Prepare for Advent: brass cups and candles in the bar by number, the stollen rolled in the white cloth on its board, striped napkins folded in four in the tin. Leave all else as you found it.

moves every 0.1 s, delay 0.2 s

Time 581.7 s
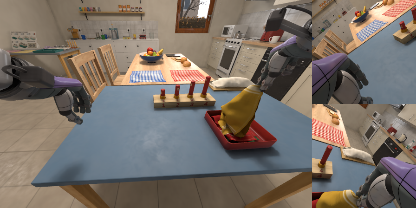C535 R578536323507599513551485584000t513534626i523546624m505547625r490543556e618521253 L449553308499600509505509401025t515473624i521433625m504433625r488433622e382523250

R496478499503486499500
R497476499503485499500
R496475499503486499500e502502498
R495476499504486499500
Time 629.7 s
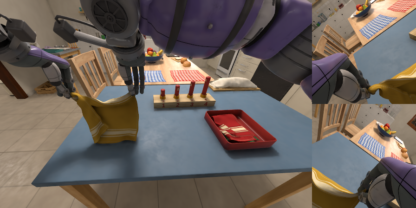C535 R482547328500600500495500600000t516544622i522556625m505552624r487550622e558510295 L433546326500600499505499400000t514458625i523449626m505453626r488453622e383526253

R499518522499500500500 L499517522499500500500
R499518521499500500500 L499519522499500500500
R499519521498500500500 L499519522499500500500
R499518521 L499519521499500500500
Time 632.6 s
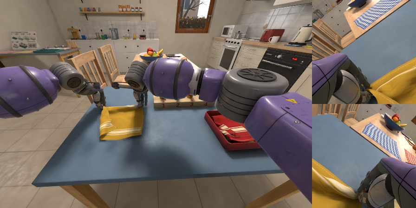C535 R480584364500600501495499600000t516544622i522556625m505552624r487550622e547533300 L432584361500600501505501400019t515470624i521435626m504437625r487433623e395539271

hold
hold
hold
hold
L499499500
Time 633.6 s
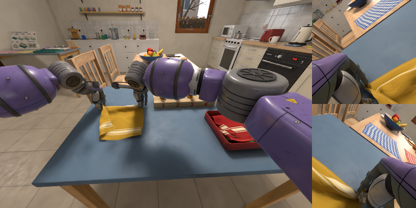C535 R480584364500600501495499600000t516544622i522556625m505552624r487550622e547533300 L431583361500600501505501400030t515476624i521431625m504431625r488430622e395539271

L500479495
L501478494e498488498
L502485496
hold
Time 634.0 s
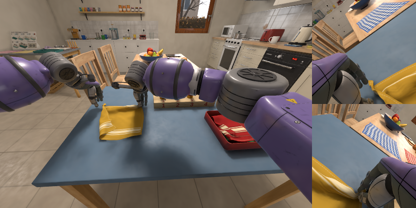C535 R480584364500600501495499600000t516544622i522556625m505552624r487550622e547533300 L430575360500600501505501400030t515476624i521431625m504431625r488430622e394535270

hold
hold
L501497496
L503494492501500500500
L505490487502500500500
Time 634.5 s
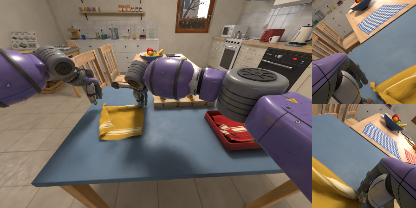C535 R480584364500600501495499600000t516544622i522556625m505552624r487550622e547533300 L430573359500600501505501400030t515476624i521431625m504431625r488430622e393534269

L507488483502500500500
L510487477503500500500
L512488472504500501500
L513492471505501501500
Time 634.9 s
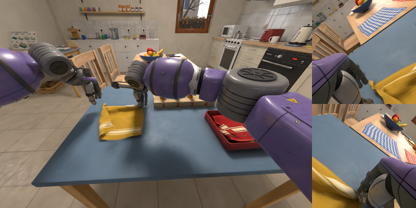C535 R480584364500600501495499600000t516544622i522556625m505552624r487550622e547533300 L433569353500600504505504400030t515476624i521431625m504431625r488430622e390533265

L512496472505501500500
L510500476504500500500
L508500480503500500500
L506500486e496497493
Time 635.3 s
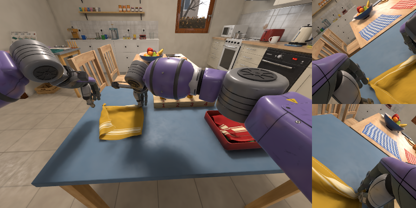C535 R480584364500600501495499600000t516544622i522556625m505552624r487550622e547533300 L438566342499599511505511401030t515476624i521431625m504431625r488430622e385533259

L504500490501500500500
L502500495
hold
hold
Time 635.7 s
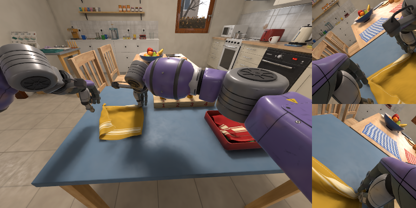C535 R480584364500600501495499600000t516544622i522556625m505552624r487550622e547533300 L440566337499599514505514401030t515476624i521431625m504431625r488430622e384533256

hold
L503502502499499500500
L507505504498497499500
R500500500 L512509505497495499500
L515511506496494499500
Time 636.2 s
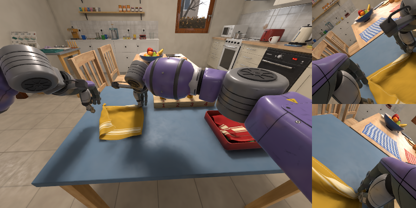C535 R480584364500600501495499600000t516544622i522556625m505552624r487550622e547533300 L441567337499599513506513401030t515476624i521431625m504431625r488430622e385533258

L519513508495492500500
L522515510494490500500
L521518509494490499500
L517519507495492499500
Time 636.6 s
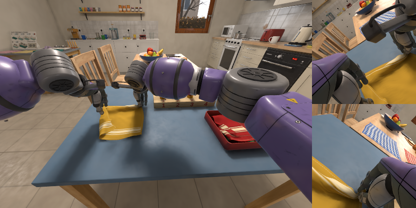C535 R480584364500600501495499600000t516544622i522556625m505552624r487550622e547533300 L449572340499600506518506402030t515476624i521431625m504431625r488430622e392534268

L512520505497495499500
L507518503499498500500e507504507
L503515501
L501512501
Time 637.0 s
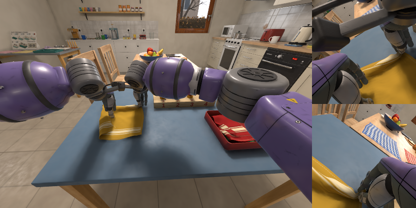C535 R480584364500600501495499600000t516544622i522556625m505552624r487550622e547533300 L454580342500600500525500403030t515476624i521431625m504431625r488430622e398536274

L500510500
L499508500
L496504499
L493502498
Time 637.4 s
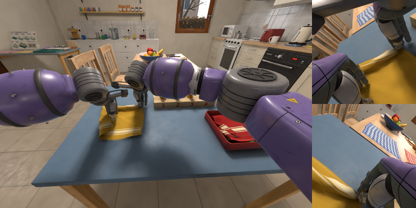C535 R480584364500600501495499600000t516544622i522556625m505552624r487550622e547533300 L454584342500600501525501403030t515476624i521431625m504431625r488430622e398538274

L489500497
L486500496
L483500495
L482500495
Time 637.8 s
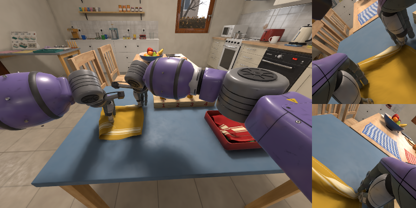C535 R480584364500600501495499600000t516544622i522556625m505552624r487550622e547533300 L450584341500600501525501403030t515476624i521431625m504431625r488430622e395538271

L481500495
L481500495
L482501495
L482500495e490497486
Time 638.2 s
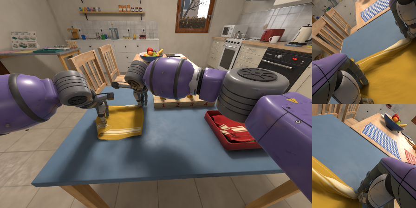C535 R480584364500600501495499600000t516544622i522556625m505552624r487550622e547533300 L442584339500600501525501403030t515476624i521431625m504431625r488430622e390538266

L482500495e490496486
L481500495
L483501496
L484500496
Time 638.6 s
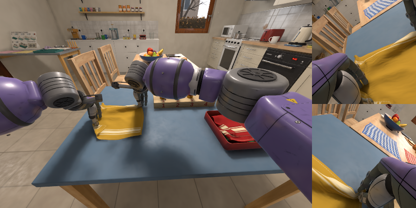C535 R480584364500600501495499600000t516544622i522556625m505552624r487550622e547533300 L435585337500600501525501403030t515476624i521431625m504431625r488430622e386538260

L486500496
L488500497
L491500498
L494500498
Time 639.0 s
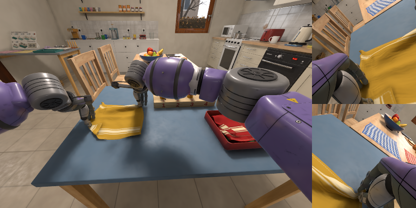C535 R480584364500600501495499600000t516544622i522556625m505552624r487550622e547533300 L429584335500600501525501403030t515476624i521431625m504431625r488430622e383538255

L497500499
hold
hold
hold
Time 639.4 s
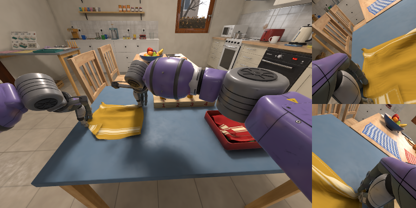C535 R480584364500600501495499600000t516544622i522556625m505552624r487550622e547533300 L427584335500600501525501403030t515476624i521431625m504431625r488430622e383538254

L500496500t500506500i500494500m500494500r500494500
L500491500t500509500i500490500m500490500r500490500
L501485500
L502482499500501500500t500505500
L506483498499504500500
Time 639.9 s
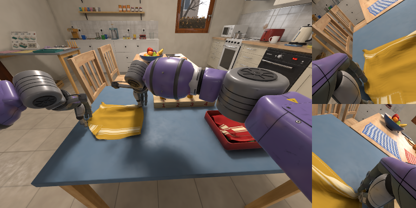C535 R480584363500600501495499600000t516544622i522556625m505552624r487550622e547533300 L428581335500600501525501403046t515484624i521422625m504422625r488422622e383537254

L508486498497509500500
L511491498495513500500
L511495498494515500500e503494505
L513496498494517501500e503494505
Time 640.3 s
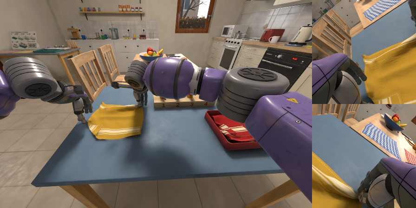C535 R480584364500600501495499600000t516544622i522556625m505552624r487550622e547533300 L431576334499600497515497401050t515486624i521421625m504421625r488420622e383535255

L514497497494518501500e503495505
L515497497494517500500
L514499497493516500500
L513498497493517500500
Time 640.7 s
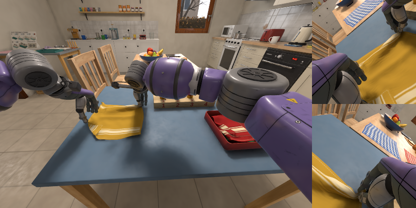C535 R480584364500600501495499600000t516544622i522556625m505552624r487550622e547533300 L436575333497599489491489401050t515486624i521421625m504421625r488420622e385533258

L512499497494517500500
L511501497495516500500
L510505498495513500500
L508511498497508500500
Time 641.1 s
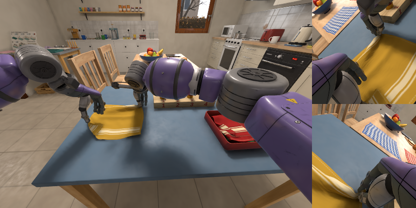C535 R480584364500600501495499600000t516544622i522556625m505552624r487550622e547533300 L441574331493598482468480407050t515486624i521421625m504421625r488420622e387533262

L505515499
L502515499
L501512500
L500510500
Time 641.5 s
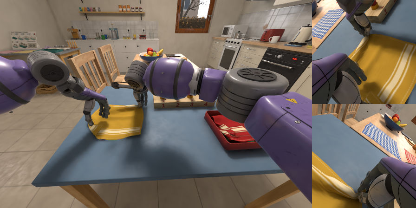C535 R480584364500600501495499600000t516544622i522556625m505552624r487550622e547533300 L443579330491597479461478411050t515486624i521421625m504421625r488420622e388535263

L500509499
L497505497
L494502494
L491500490
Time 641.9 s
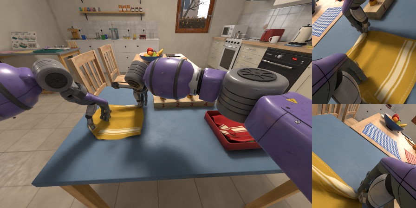C535 R480584364500600501495499600000t516544622i522556625m505552624r487550622e547533300 L443583330491597479461478410050t515486624i521421625m504421625r488420622e388537262

L490500488
L488500486
L487500485
L487500485
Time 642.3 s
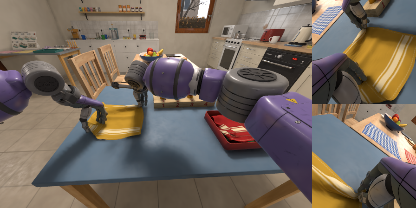C535 R480584364500600501495499600000t516544622i522556625m505552624r487550622e547533300 L439583325492598480462478410050t515486624i521421625m504421625r488420622e384537257

L487500485
L487501485
L486501484
L487500485
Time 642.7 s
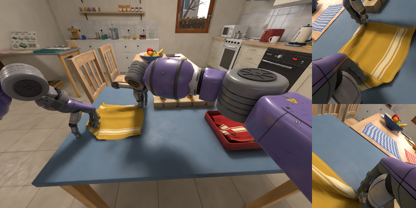C535 R480584364500600501495499600000t516544622i522556625m505552624r487550622e547533300 L433583319492598480461478410050t515486624i521421625m504421625r488420622e381537250

L487500485
L487500485
L488500486
L490500488
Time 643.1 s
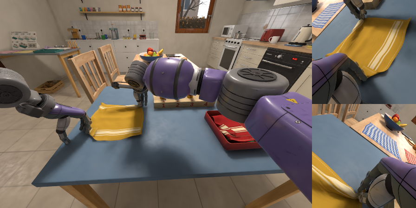C535 R480584364500600501495499600000t516544622i522556625m505552624r487550622e547533300 L428583313491598480462478410050t515486624i521421625m504421625r488420622e378537242

L492501491
L494501493
L495500495
hold
